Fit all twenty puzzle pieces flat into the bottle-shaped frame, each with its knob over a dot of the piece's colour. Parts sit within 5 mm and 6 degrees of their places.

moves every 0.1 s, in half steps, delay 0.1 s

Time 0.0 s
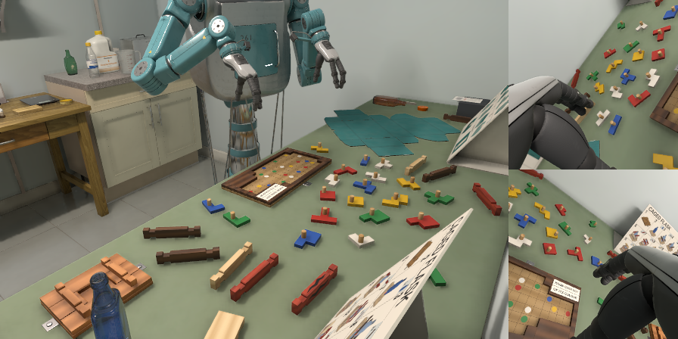C525 R495567519500600500555500416096t515488623i521606624m504606625e417552545 L564564571500600500445500584096t515512623i521394624m504394625e557570638

hold
Lm500502500
Li498500500m500519499
Li496500500m500544485
Li495500500m501555462
Lm502542456
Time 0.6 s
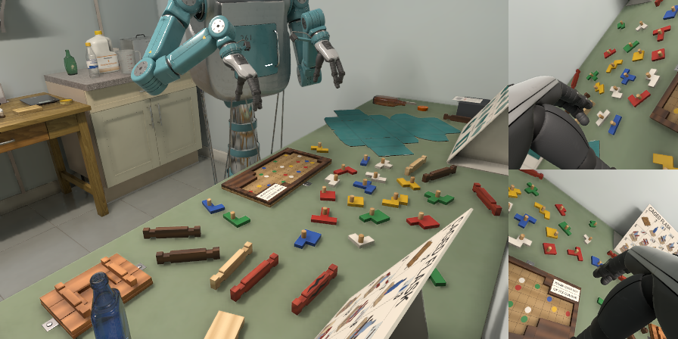C525 R495567519500600500555500416096t515488623i521606624m504606625e417552545 L564564571500600500445500584086t515512623i518395624m504427618e557570638

Li498500500m502518468
hold
Lm500501493
hold
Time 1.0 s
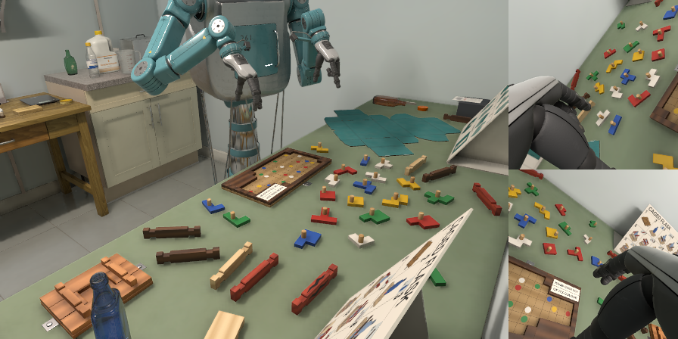C525 R495567519500600500555500416096t515488623i521606624m504606625e417552545 L564564571500600500445500584072t515512623i516395624m506456578e557570638

Rm500498500
Ri498500500m500481499
Ri496500500m500456485 Lm500500499
Ri495500500m501445462
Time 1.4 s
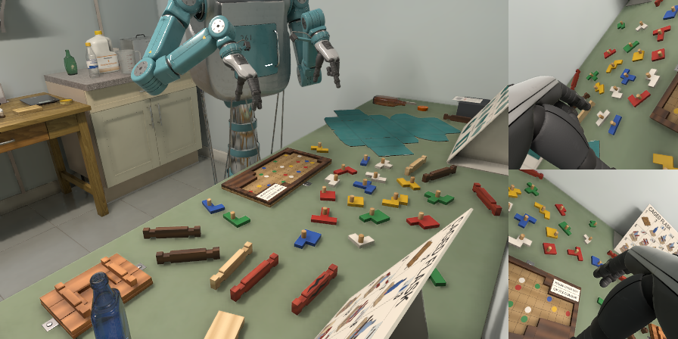C525 R495567519500600500555500416096t515488623i520606624m504594625e417552545 L564564571500600500445500584072t515512623i516394624m506457575e557570638

Rm502458456
Ri498500500m502481468
Rm501495486
Rm501499494
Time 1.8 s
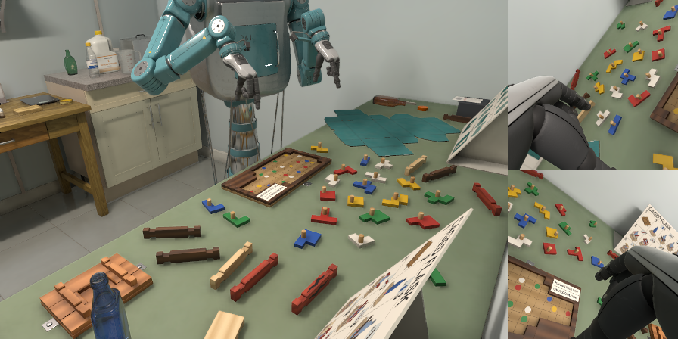C525 R495567519500600500555500416071t515488623i516604624m506544580e417552545 L564564571500600500445500584072t515512623i516394624m506457574e557570638

Ri499499500m500500495
R512494486t500506501i499494501 L517500502500494500500t500494501i499506501
R530486462t500511501i500489501m500500498 L542498507500486500500t500489501i499511501
R541480447t500512501i500486501 L569496511500478500500t500488501i500511501
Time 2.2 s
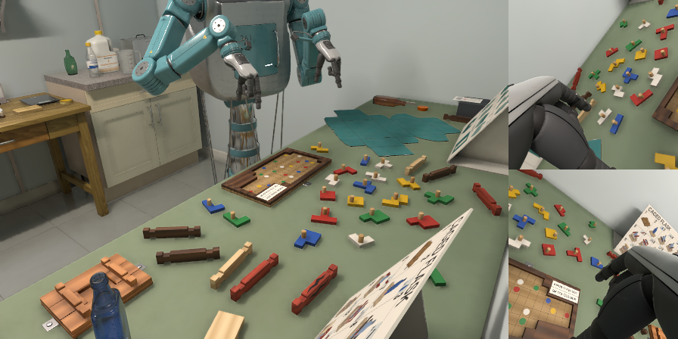C525 R497566517500600500555500416066t515491624i515601625m506543574e418552544 L566564571500600500443500582066t515509624i515398625m506457574e557570638

R542478445t500513500i500487500 L591496514500472500500t500487500i500512500
R534476450t500512500i500487500 L602496518500466500500t500488500i500513500
R526478453t500513500i500488500 L605496517500466500500t500487500i500513500e541488504
R521478457t500513500i500487500 L605496517501466498500t500487500i500513500
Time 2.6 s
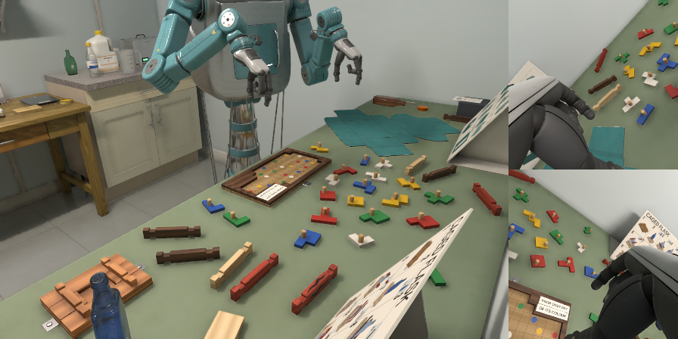C525 R505561506500600501555501416042t515507624i515584625m506543574e428549538 L585563574499600500427500568042t515493624i515415625m506457574e563569639

R516478459t500512500i500488500 L605496517501466498500t500488500i500512500
R512478461t500510500i500488500 L605494517500464500500t500490500i500512500
R506478464t500509500i500495500 L605494517498466499500t500491500i500510500
R499478470t500508500i500495500 L605494517499466497500t500492500i500505500
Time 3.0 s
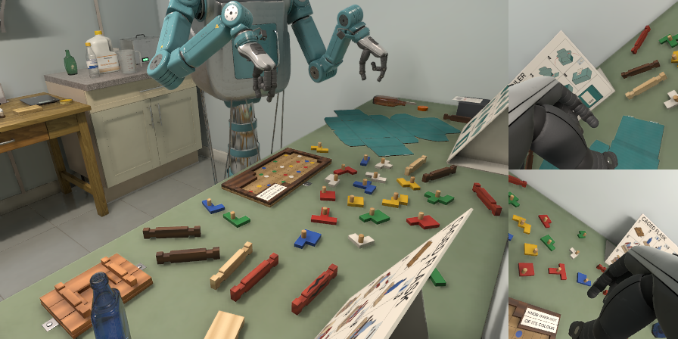C525 R508556497500600501555501416021t515521624i515569625m506543574e434545535 L608562578499600500412499547021t515479624i515429625m506457574e571566638

R493478471t500503499i500494499 L604496519501466498500t500501500
R487478474t501513496i502482495m500500498 L604496519501466498500t500492498i501511497m500500499
R483478477t500501500i500499500m500500501 L603496516501466498500t500498500i500502500m501500500
R477478480t500510498i501493498m500500499 L605494517499466497500t501493499i501506499
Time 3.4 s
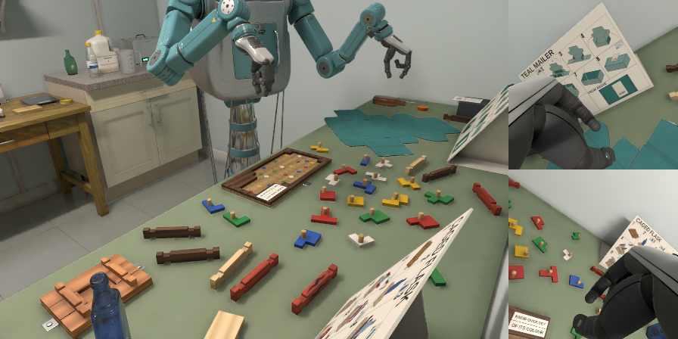C525 R506552491500600500555500416005t516531623i516557623m506543573e435542532 L630562582499600500403499524011t515473624i516438624m506457574e579561636

R472478485t499495502i499509503m500500501 L605494517498466499500t501484496i502514496m500500497
R466478488t499497501 L602496518501466498500t500498500i500501500m499500500
R462478490i499507502 L600496517501466498500t499505502i498493502
R455478494t500498501 L586496513499472497500t499509502i498488503m500500502
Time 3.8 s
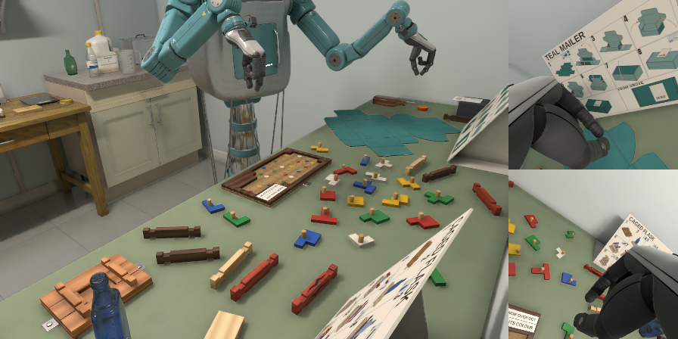C525 R500547488500600500555500416010t515529624i516564626m507543574e431539531 L652561585499600501400499499000t516465623i517444623m506457573e587553632

R449478497 L568496510499478497500
R441478499 L542496507499486497500t500502500
R437478502 L517498502
R433478506
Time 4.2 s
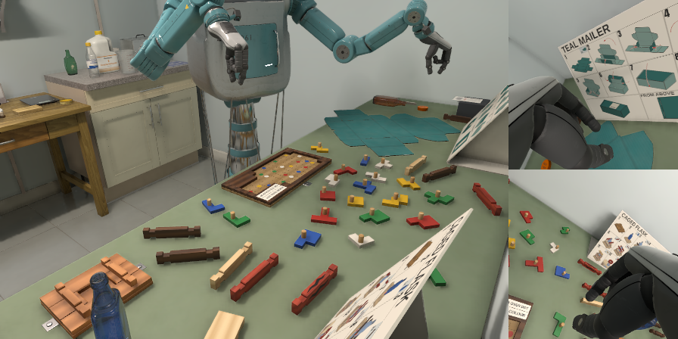C525 R489542487500600500555500416012t515527625i515565626m507543574e423537531 L665560587500600500401500485011t515472624i515435625m506457574e593545629

R428478510
R422478514
R416478515
R410478519
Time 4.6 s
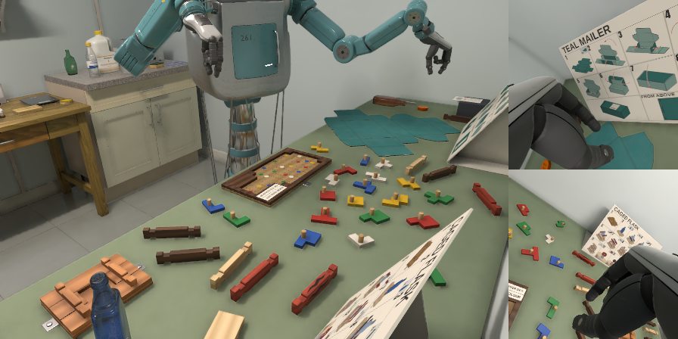C525 R473537490500600500555500416012t515528625i515565626m507543574e410534535 L665560587500600500401500485012t515472624i515434625m506457574e593545629

R404480520
R398480524e421480552
R393478528e430488557
R419482522e453494543
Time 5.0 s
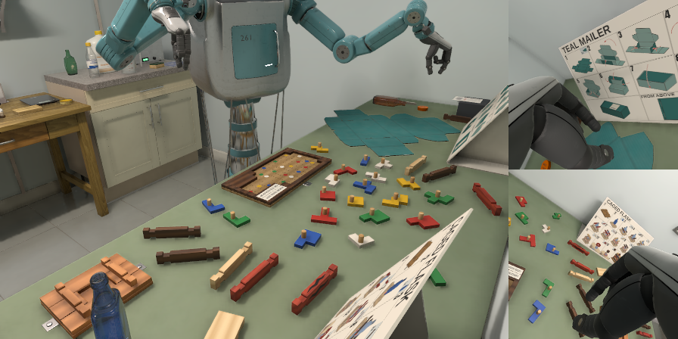C525 R452533495501600500555499416012t515528625i515565626m507543574e394531544 L665560587500600500401500485012t515472624i515434625m506457574e593545629

R462492511e480496519
hold
hold
hold
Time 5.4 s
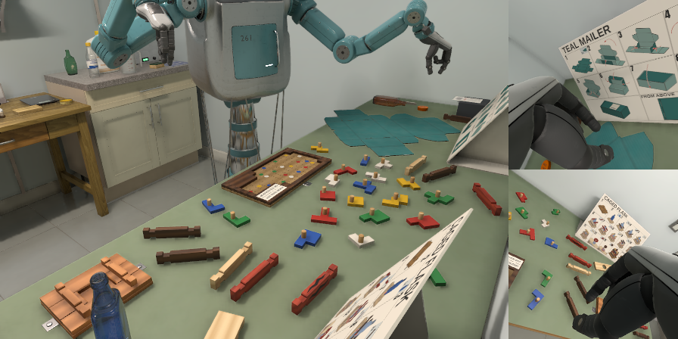C525 R445531497500600500555500417012t515528625i515565626m507543574e388530550 L665560587500600500401500485012t515472624i515434625m506457574e593545629

B502497494
B507489479
B512480461
B516473449
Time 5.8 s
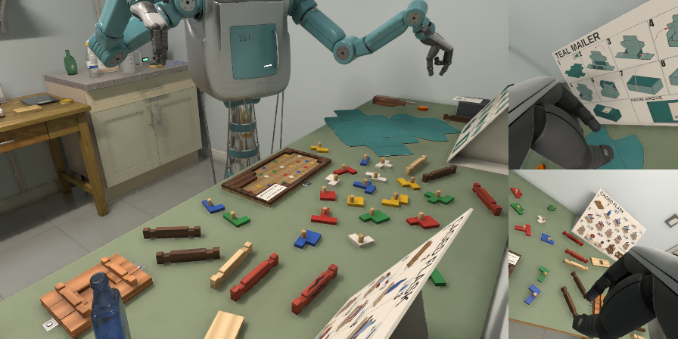C525 R438531496500600500551500414012t515528625i515565626m507543574e385530550 L662560577500600499401500489012t515472624i515434625m506457574e592545624

B516473448
B513478458
L504500505 B508487476
B504494488
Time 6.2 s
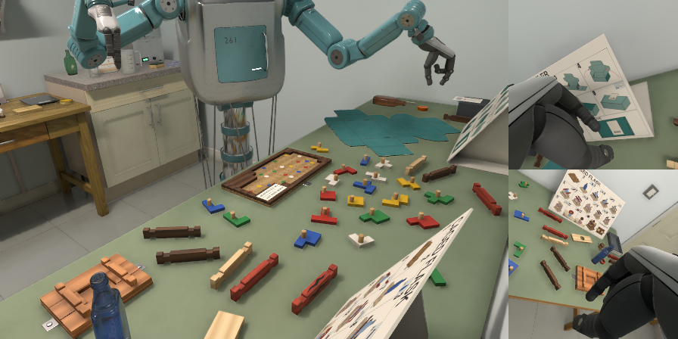C525 R412532492500600500539500408012t515528625i515565626m507543574e367530554 L645560541500600500400500503012t515472624i515434625m506457574e583545597

B507492482
R502500501 B515485465
B520478451
B521476449
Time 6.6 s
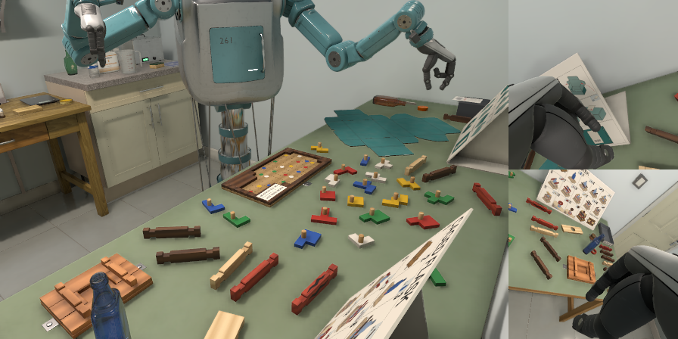C525 R400531493500600500531500405012t515528625i515565626m507543574e360530557 L636560523500600499401500511012t515472624i515434625m506457574e578545585

B518480458
B511488475
hold
hold
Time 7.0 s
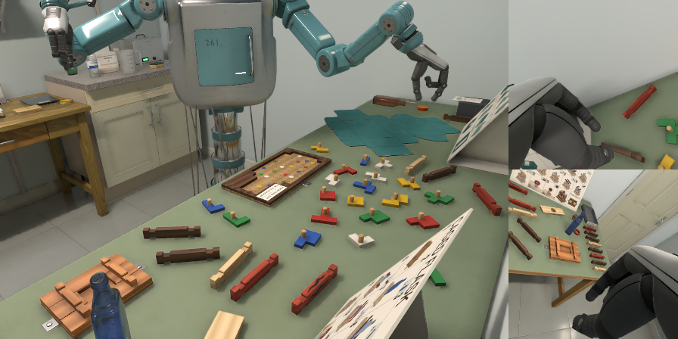C525 R381532492500600500521500402012t515528625i515565626m507543574e347530562 L619560497500600500402500522012t515472624i515434625m506457574e568545562

hold
hold
hold
hold
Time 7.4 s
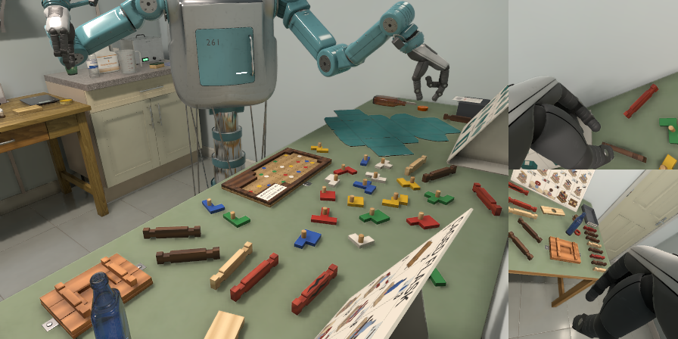C525 R382531492500600500521500402012t515528625i515565626m507543574e348530562 L620560498500600500402500521012t515472624i515434625m506457574e568545563

hold
hold
R500506500 L500506500
R500518500e500516500 L500518500e496520495
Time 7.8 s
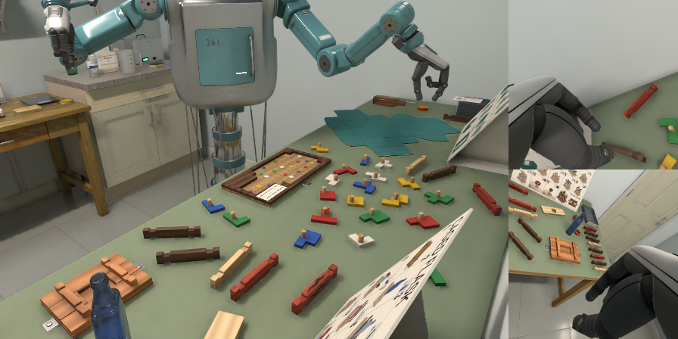C525 R382531492500600500521500402012t515528625i515565626m507543574e348530562 L620560498500600500402500521012t515472624i515434625m506457574e568545562

R501530498e499530497 L500530500e493536492
R501538498e501540494 L501540498e494546490
R499544497e502548496 L501546498e495548493
R500552500e504554500 L500554500e494552494
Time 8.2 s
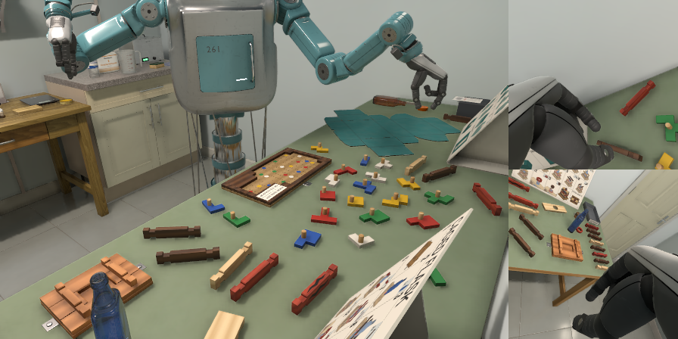C525 R382538492500600500521500402012t515528625i515565626m507543574e348536562 L620567498500600500402500521012t515472624i515434625m506457574e567551561

R500552500e505552498 L500552500e496552495
R500546500e502548496 L500546500e498550495
R500544500502500501500e501546494 L500542500e499550493
R500542500e502546492 L500542500502500501500e498550492
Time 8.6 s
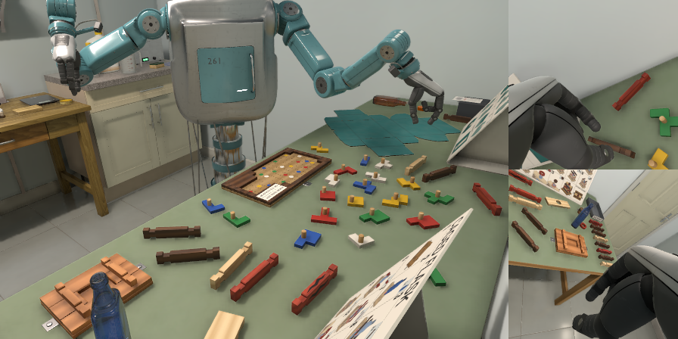C525 R382549492500600500521500402012t515528625i515565626m507543574e349547562 L620578498500600500402500521012t515472624i515434625m506457574e566563560

R500542500e504548493 L500544500e498550492
R500540500e503546495 L500542500e499550493
R500542500e503546495 L500540500e499550493
R500544500e503548495 L500542500e499550493
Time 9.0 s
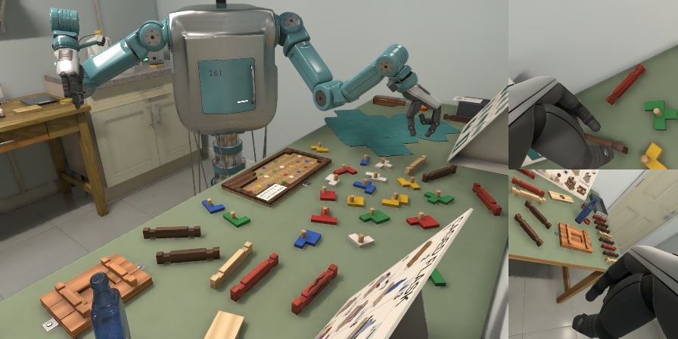C525 R382558492500600501521501402012t515528625i515565626m507543574e349558560 L620587498500600500402500521012t515472624i515434625m506457574e565573559

R500544500e503548495 L500544500e499552493
R500542500e504548493 L500542500e498552492
R500542500e504550493 L500542500e498552492
R500542500e504550493 L500542500e498552492
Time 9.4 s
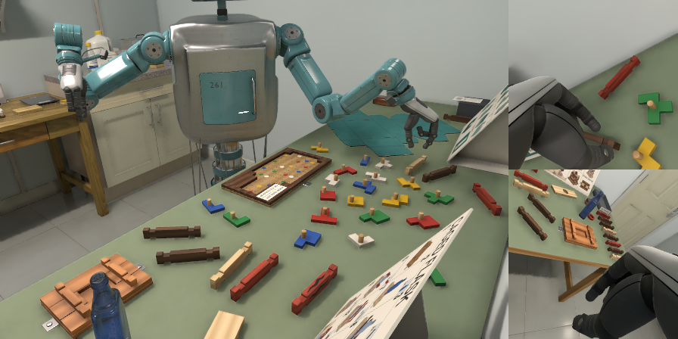C525 R382567492500600501521501402012t515528625i515565626m507543574e350568559 L620596498500600500402500521012t515472624i515434625m506457574e565585557

R500542500e504550493 L500544500e498552492
R500540500e504548493 L500540500e499550490
R500540500e504546493 L500538500e497550489
R500534500e502544492 L500532500e498548487
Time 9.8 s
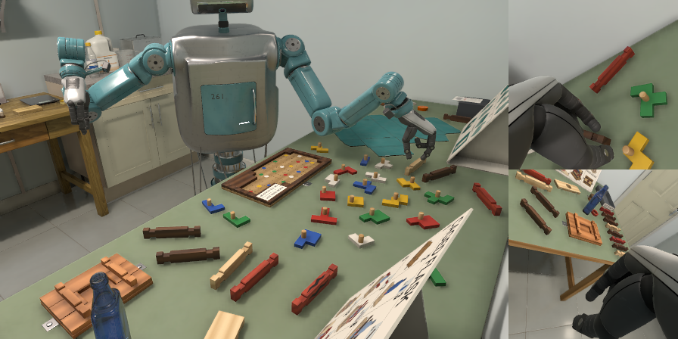C525 R382576492500600501521501402012t515528625i515565626m507543574e351579558 L620605498500600500402500521012t515472624i515434625m506457574e565596556

R499524502e500534491 L500522500e499540486
R499512502498500499500e498520495 L500510500498500499500e497524489
R499502502e500506500 Le496508495
hold
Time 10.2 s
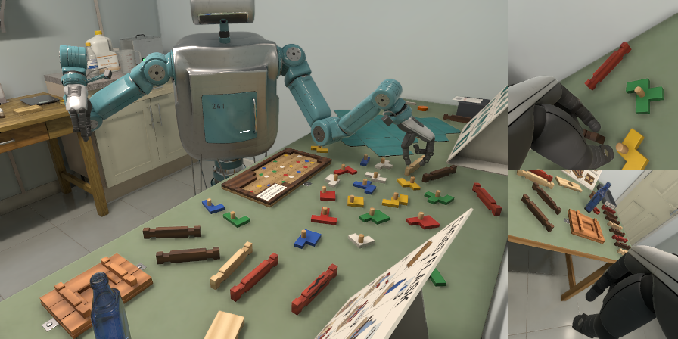C525 R382580492500600500522500402012t515528625i515565626m507543574e351586556 L620609498500600499402500521012t515472624i515434625m506457574e564604553

hold
L500504500
hold
L492490507
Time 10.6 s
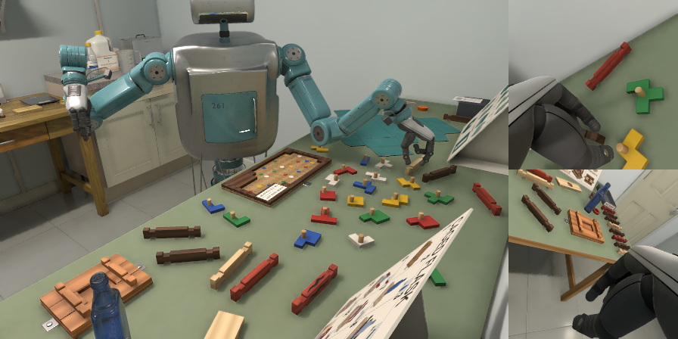C525 R382580492500600500522500402012t515528625i515565626m507543574e351586556 L620609498500600499402500521012t515472624i515434625m506457574e564604553

L480470516500498500500
L467450527
L455432537e486492481
L446426543e441486449
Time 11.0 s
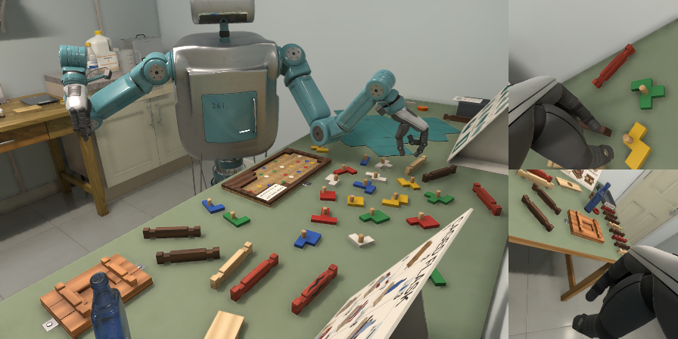C525 R382580492500600500521500402012t515528625i515565626m507543574e351586556 L615601502501600499402501521012t515472624i515434625m506457574e563604552

L441428550502502501500e403474428
L462458536502510501500e416474445
L508504507503520499500e468490480
L541546479504522500500
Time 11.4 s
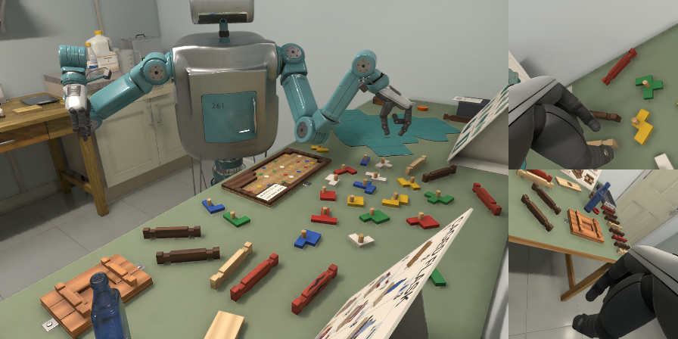C525 R381580492500600500521500402012t515528625i515565626m507543574e351586556 L606590510500600498403501526012t515472624i515434625m506457574e549599541

L552570465502514501500
L547580460500502500500
L542586461500492500500
L533578466498484499500
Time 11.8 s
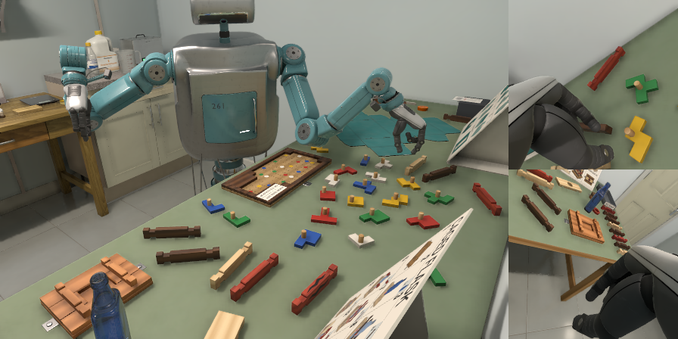C525 R382580492500600500521500402012t515528625i515565626m507543574e351586556 L616604503500600500405500533012t515472624i515434625m506457574e549602544

L520562477498480499500e505514519
L507540488499484497500e510512519
L503518495e508508511
L499506497500498500500
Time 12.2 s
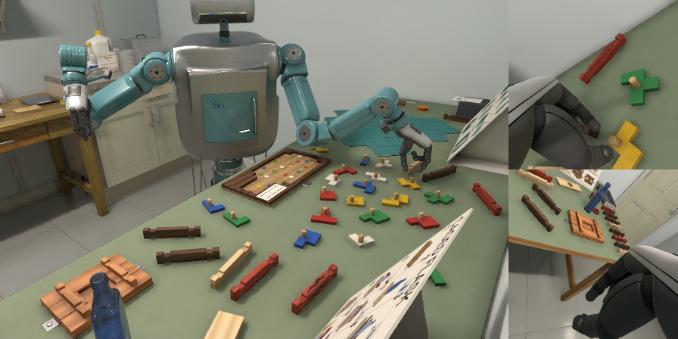C525 R382580492500600500522500402012t515528625i515565626m507543574e351586556 L620616499500600500402500522012t515472624i515434625m506457574e550604547

hold
hold
L501516498t500494500i500505500e507508513
L503530495e514514524
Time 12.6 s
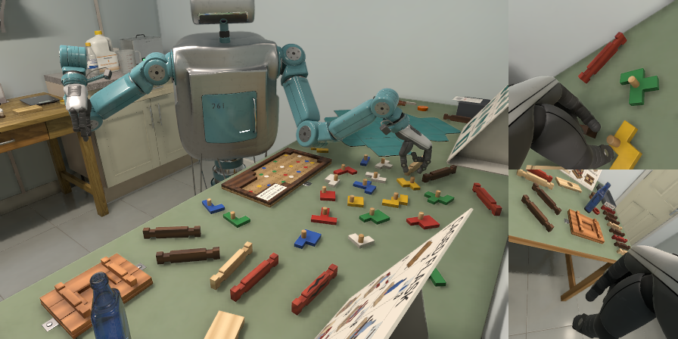C525 R382580492500600500521500402012t515528625i515565626m507543574e351586556 L619616498500600500402500521012t515472624i515435625m506457574e551605547

L504534497i500505500e514516524
L501526498t500496500i501506500e510512519
L500514500t500496500i501505500
L500504500t500496500i501506500
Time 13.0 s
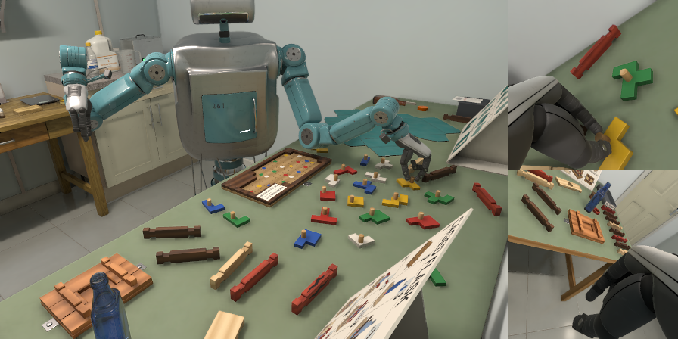C525 R382580492500600500522500402012t515528625i515565626m507543574e351586556 L620622498500600500402500521002t515466624i516441626m506457574e553607551

Lt500498499i500503499
Lt500497498i500504498m500500498
Lm500500497
Lm500500497
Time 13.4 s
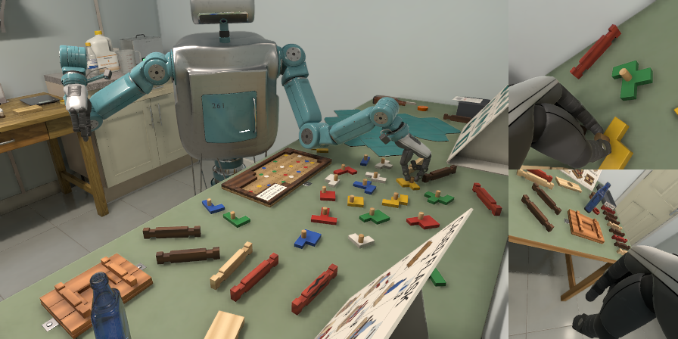C525 R382580492500600500522500402012t515528625i515565626m507543574e351586556 L620622498500600500402500521001t515466624i516442626m506457573e553607552

L500496500m500500497
L500470500e521494503
L497444496498502499500e531486497
L485438482500520500500
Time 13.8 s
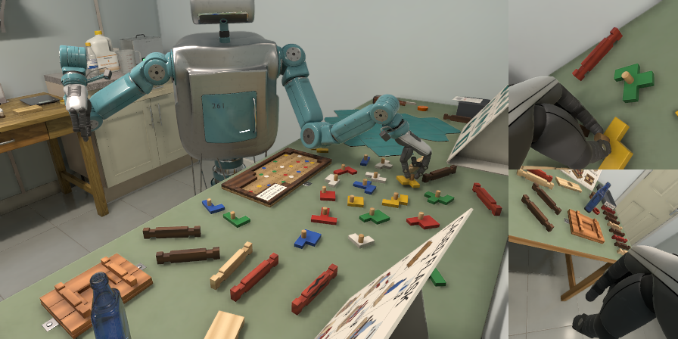C525 R382580492500600500522500402012t515528625i515565626m507543574e351586556 L620618498500600500402500521002t515466624i516443625m506456570e555607552

L466444466500542500500m500500498
L450448454500562500500
L434450450500574500500e522488498
L421458452500580500500e526490503
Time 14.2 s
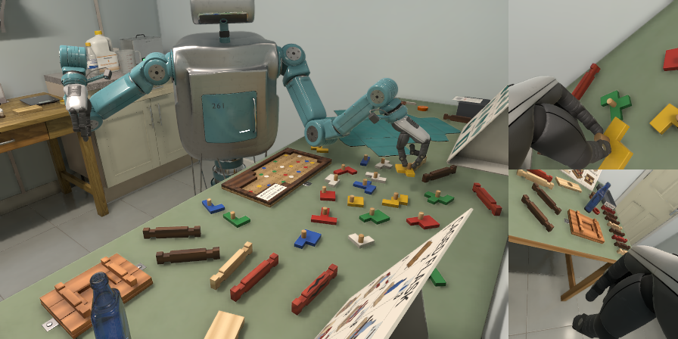C525 R382580492500600500521500402012t515528625i515565626m507543574e351586556 L612606490501600500415501553002t515466624i516443625m506456568e558604549

L413468459499582502500e527494508
L403482469499584502500e516498509
L397492480502586501500
L395496492499588502500
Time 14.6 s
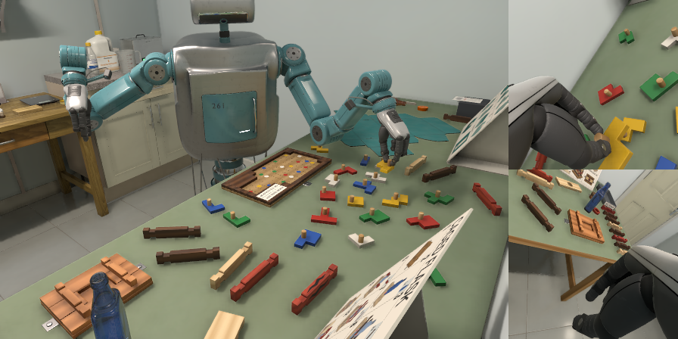C525 R382580492500600500521500402012t515528625i515565626m507543574e351586556 L592601482501600500460500592002t515466624i516443625m506456568e563602551

L392500505499588502500e502508508
L395500517499588502500e529504523
L397502530502588501500e552496533
L403502543501586503500e563486539
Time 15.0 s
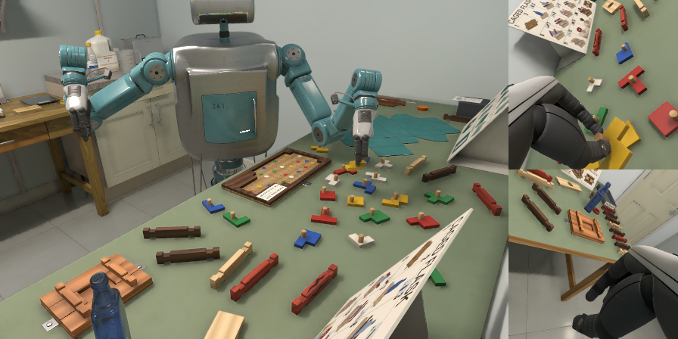C525 R382580492500600500522500402012t515528625i515565626m507543574e351586556 L567600485502600499531500595002t515466624i516443625m506456568e568603555

L409502553501586503500e566480538
L419502565501588503500e568470535
L428502572503588504500e567462532
L440500579503588504500e566454530
